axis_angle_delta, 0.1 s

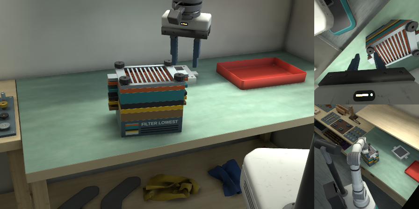R 293 358 1015, 13 -4 -99, 28 96 0, 42. Camera -539 426 1302, 90 0 -45, 1 -100 3

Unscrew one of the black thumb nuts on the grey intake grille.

position: 0.2 0.2 0.5; rotation: 0.07 0.18 -0.98 9.2
